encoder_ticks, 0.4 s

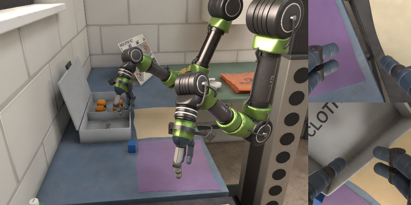R joints -17 17 108 22 -90 151, 554 -38 100, 0 -1 -100, -61 -79 1, 33, tips 0 -26 145, 12 25 146, -12 25 146. L joints 23 -4 138 -26 -100 -151, 376 398 119, 0 0 -100, 43 90 0, 52, tips 0 35 146, 12 -34 146, -12 -34 146. Torso joints 568. Base. Camera 502 1003 594, -7 -91 -41, -100 8 -1
1859,2238,3276,2294,1018,3766,33,0,-26,145,12,25,146,-12,25,146,2311,2004,3614,1757,909,331,52,0,35,146,12,-34,146,-12,-34,146,568,0,0,2048

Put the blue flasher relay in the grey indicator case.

1758,2286,3200,2350,1015,3685,34,0,-25,145,12,25,146,-12,25,146,2311,2004,3614,1758,909,330,53,0,35,146,12,-34,146,-12,-34,146,568,0,0,2048
